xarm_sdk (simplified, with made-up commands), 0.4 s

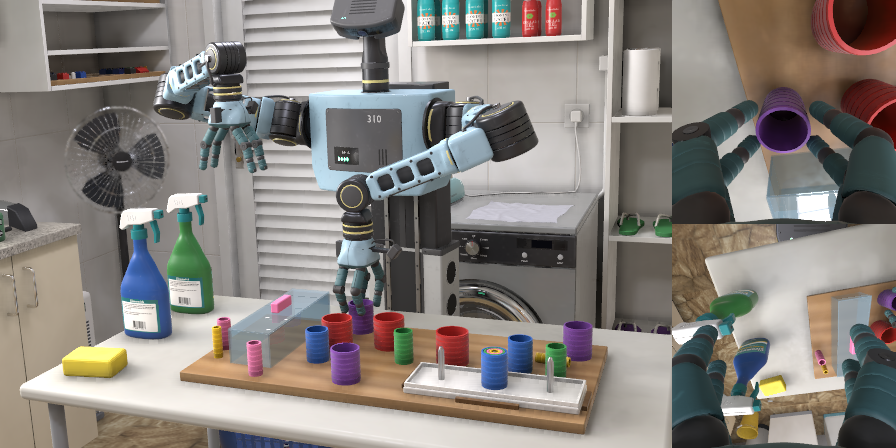R 373 -171 1168, 0 0 -100, 0 100 0, 112, tips 19 -66 131, 19 66 131, -19 66 131, -19 -66 131. L 386 139 905, 0 0 -100, 100 1 0, 44, tips 19 30 131, 19 -30 131, -19 -31 131, -19 30 131. Base. Camera 1773 978 1414, -82 -53 -21, -53 85 -4
right.set_servo_cartesian([373.2, -171.5, 1167.7, -180.0, -0.1, -180.0])
right.set_gripper_position(850)
right.move_thumb(18.6, -65.9, 131.1)
right.move_index(18.6, 65.7, 131.2)
right.move_middle(-18.6, 65.7, 131.2)
right.move_ring(-18.6, -65.7, 131.2)
left.set_servo_cartesian([385.8, 139.4, 905.1, 180.0, -0.1, 90.3])
left.set_gripper_position(333)
left.move_thumb(18.7, 29.6, 131.0)
left.move_index(18.6, -30.3, 131.1)
left.move_middle(-18.6, -30.7, 130.9)
left.move_ring(-18.6, 30.3, 131.3)
base.move(0.0, 0.0, 0.0)

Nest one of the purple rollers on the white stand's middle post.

right.set_servo_cartesian([373.0, -171.8, 1167.7, -180.0, -0.1, -180.0])
left.set_servo_cartesian([385.4, 139.5, 902.5, 179.8, -0.1, 90.3])
left.set_gripper_position(144)
left.move_thumb(18.7, 21.8, 131.1)
left.move_index(18.6, -22.7, 131.2)
left.move_middle(-18.6, -23.1, 130.9)
left.move_ring(-18.6, 21.6, 131.4)
